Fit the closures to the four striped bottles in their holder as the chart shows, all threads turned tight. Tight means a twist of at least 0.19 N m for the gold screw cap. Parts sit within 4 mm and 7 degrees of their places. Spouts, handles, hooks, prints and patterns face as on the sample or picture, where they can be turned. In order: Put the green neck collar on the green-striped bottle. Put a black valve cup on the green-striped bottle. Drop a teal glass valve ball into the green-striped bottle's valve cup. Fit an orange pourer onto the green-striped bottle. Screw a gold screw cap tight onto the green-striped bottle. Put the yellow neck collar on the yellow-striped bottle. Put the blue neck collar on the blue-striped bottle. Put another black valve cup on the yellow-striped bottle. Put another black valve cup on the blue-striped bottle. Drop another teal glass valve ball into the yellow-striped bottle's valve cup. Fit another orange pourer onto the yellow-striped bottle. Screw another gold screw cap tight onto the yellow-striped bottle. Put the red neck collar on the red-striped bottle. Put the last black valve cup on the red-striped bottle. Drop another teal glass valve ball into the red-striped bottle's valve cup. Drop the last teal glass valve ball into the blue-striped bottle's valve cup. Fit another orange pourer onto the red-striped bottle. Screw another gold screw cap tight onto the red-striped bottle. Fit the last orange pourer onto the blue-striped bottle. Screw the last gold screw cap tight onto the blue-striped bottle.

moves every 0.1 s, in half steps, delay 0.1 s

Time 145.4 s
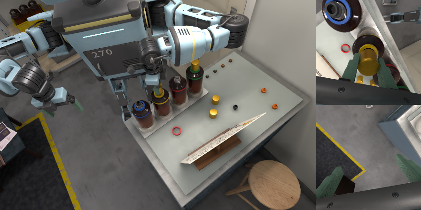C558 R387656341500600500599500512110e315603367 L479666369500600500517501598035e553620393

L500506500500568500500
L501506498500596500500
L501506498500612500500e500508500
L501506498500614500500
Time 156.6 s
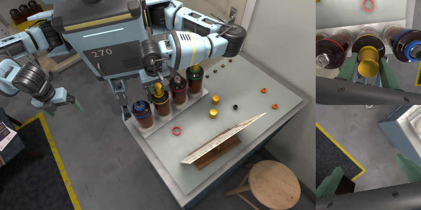C558 R387656341500600500599500512110e315603367 L479668369500600499407499462044e552629391

L500498500500388500500
L500500500500388500500
L500500500500388500500
L500500500500388500500e500488500
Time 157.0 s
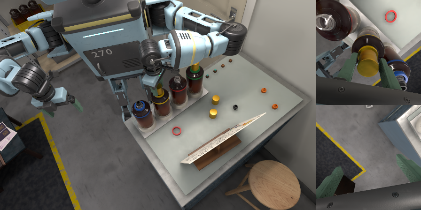C558 R387656341500600500599500512110e315603367 L479668369500600499466499406044e552627391

L500498500500388500500
L500498500500388500500
L500498500500388500500
L500500500502388501500
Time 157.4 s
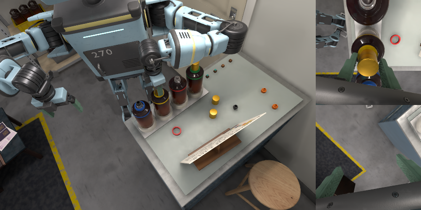C558 R387656341500600500599500512110e315603367 L479667369500600499546499411044e553625392

L500500500502388501500e501490503
L500500500500386500500
L500500500500390500500
L500500500500388500500
